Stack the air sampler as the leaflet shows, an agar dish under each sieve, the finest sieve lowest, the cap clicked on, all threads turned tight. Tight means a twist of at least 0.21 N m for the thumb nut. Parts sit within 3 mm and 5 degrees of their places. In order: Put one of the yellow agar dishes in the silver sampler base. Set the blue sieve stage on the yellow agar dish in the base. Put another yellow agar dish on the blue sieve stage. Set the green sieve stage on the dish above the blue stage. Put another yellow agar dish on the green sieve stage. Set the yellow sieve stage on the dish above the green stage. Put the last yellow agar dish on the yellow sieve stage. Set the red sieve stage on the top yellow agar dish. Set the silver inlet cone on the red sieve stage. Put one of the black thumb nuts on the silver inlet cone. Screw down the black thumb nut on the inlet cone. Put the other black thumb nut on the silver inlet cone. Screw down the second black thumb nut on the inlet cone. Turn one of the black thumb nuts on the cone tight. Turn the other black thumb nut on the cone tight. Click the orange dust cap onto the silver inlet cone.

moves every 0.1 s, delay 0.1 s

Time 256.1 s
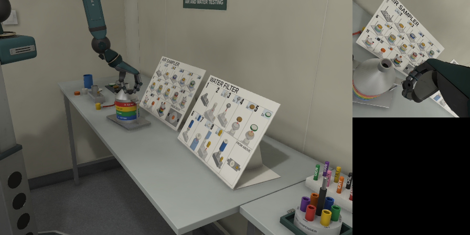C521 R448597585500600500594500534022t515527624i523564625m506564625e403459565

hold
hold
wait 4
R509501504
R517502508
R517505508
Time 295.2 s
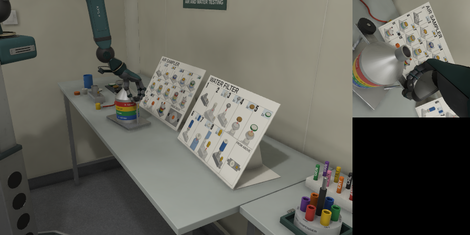C521 R453606588518596479575500566026t515529624i524569626m506570626e407468570

Rt500504499i500496499m500496499
Rt501514496i499491498m500491497
Rt503524491i498486496m499486495
Rt503526490i498486496m499486495
Rt503526490i498486496m500486495
hold
R500499500501501500500t503526490
R500499500504506502500
R501499499507511505500
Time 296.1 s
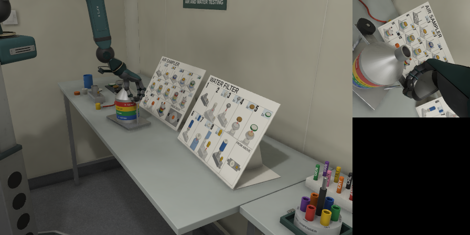C521 R453606588516597481577500564021t514531624i524566625m507568625e407468570

R502499499508514506500
R502499498509515506500
R502499498509516506500t507527489
R502499497510516505500
R501499497510516504500
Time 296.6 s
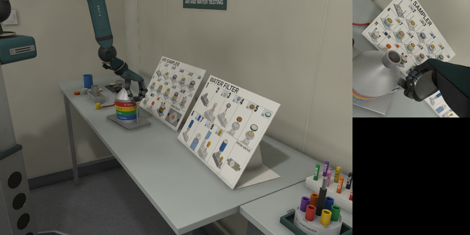C521 R454606588502600495591500541021t510530624i525564625m507568625e408468568

R501499497510516504500t511527489m498485494
R501499496511516504500
R501500495511516503500
R501500494511516502500
R501500494510515501500
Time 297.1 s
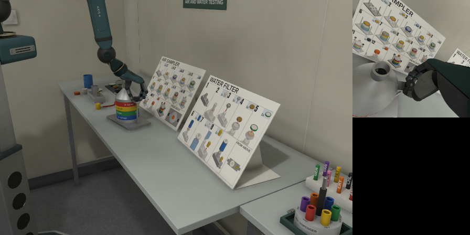C521 R454606588498599515599500514020t516531624i524564625m506568625e409469567

R500500495507510501500t504525490
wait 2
Rt502519493i498491497m500488496
Rt501507498i499497499m500496499
Rt500499500i500501500m500501500
Rt500497500i500503500m499503500
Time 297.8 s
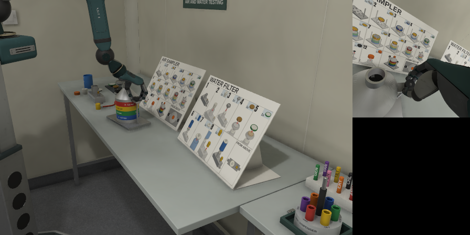C521 R454606588499598521600500505022t517530624i525565625m506569625e409469566

Rt500496500i500504500m499505500
Rt499492500i499506500m500507500
R500500500t499493500i499506499m501502500
Ri499503499m501498500
Rt499498500i500501500
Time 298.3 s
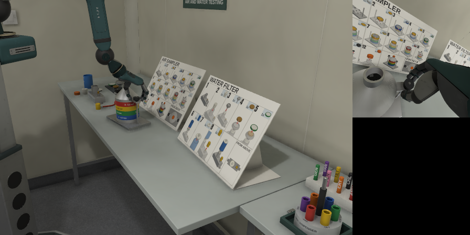C521 R454606587499598521600500505037t516522624i524573625m507574625e409469566

Ri500499501
hold
hold
hold
hold
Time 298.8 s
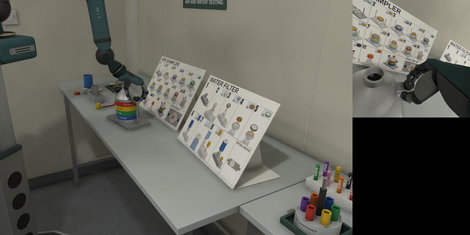C521 R454606587499598521600500505036t515521624i524572626m507572625e409469566

hold
hold
hold
hold
R500499502487482497500
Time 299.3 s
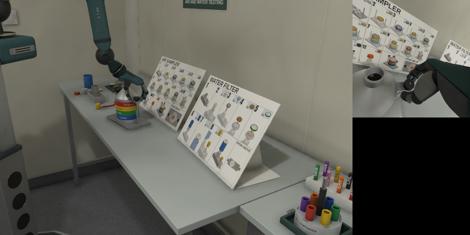C521 R454606587499598521600500505036t515521624i524572626m507572625e409469566

R499499504475465494500
R498499505471458490500
R497501505473458486500
R496502504475461482500
R495502502479466481500t500504501i500494500m500496501
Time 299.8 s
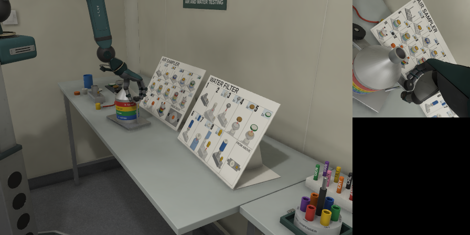C521 R454606588522595479573499569036t515521624i524572626m507572625e407469570

R496501502487480487500
Rt500504500i500494500m500495500
R500500500499499499500t500506500i500499500m500499500
hold
Rt500505500
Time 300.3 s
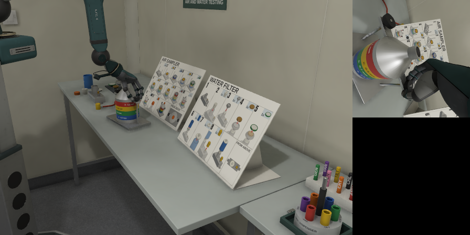C521 R453606588537589473559500581026t515527625i524568626m507569626e408470572

Rt500506498i499494498m500495498
Rt502519494i498487497m499488496
Rt503530488i498481494m499482493
Rt503526490i498485495m499486494
Rt502524491i498487496m500488495
Rt503527489i498486495m500487494
R499500499501501501500t502524491i498488496m500489495
R500499499505507506500t503527490i498486496m499487495
R502499498509514511500t503530488i498485495m499485494
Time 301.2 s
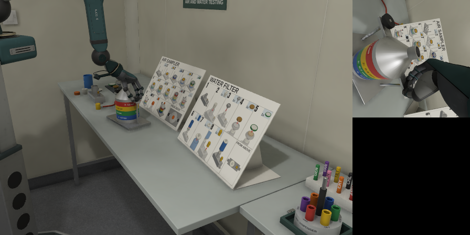C521 R453606588533591474562500578022t514529624i524565625m506567625e407470571

R503499498511519512500t505533485i498483494m499483492
R503498498513521512500
R503498497514523511500m499483493
R503498496514524510500t510533485
R502498495515524508500
